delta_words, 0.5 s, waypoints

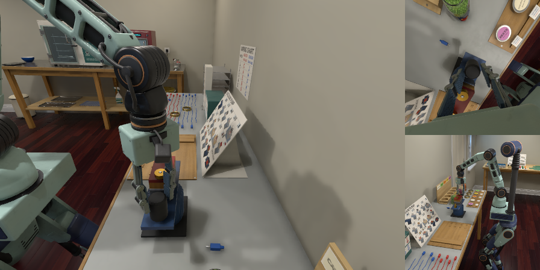R -94 328 312, 0 100 -1, -74 -1 -68, 49. Base. Camera 514, 2 47 88, 100 -3 0

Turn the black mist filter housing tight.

R ccw 16 close 17 B500500500
